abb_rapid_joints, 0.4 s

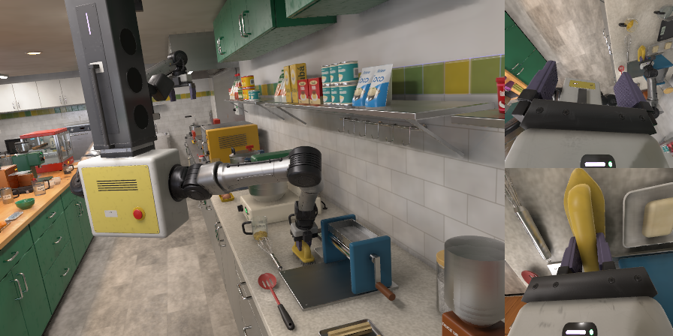R joints 40 104 -83 119 83 -31 -14, 287 -523 951, 27 16 -95, 50 -87 0, 26. L joints 145 -4 -126 37 -29 115 -144, 507 28 1572, 0 0 -100, 0 -100 0, 94. Torso joints 751. Base. Camera -1070 -802 1588, 93 31 -21, 29 -95 -11
T_ROB_R: MoveAbsJ [40.0,103.7,-82.8,118.8,83.4,-30.7,-13.8], vmax, fine, tool0;
T_ROB_R: g_MoveTo 25.6;
T_ROB_L: MoveAbsJ [144.7,-3.9,-125.8,36.5,-28.8,115.2,-143.5], vmax, fine, tool0;
T_ROB_L: g_MoveTo 94.0;
Set_torso [751.1];
Set_base [0.0,0.0,0.0];

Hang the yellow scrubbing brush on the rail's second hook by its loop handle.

T_ROB_R: MoveAbsJ [41.4,106.7,-80.5,121.6,86.0,-31.3,-13.3], vmax, fine, tool0;
T_ROB_R: g_MoveTo 0.0;
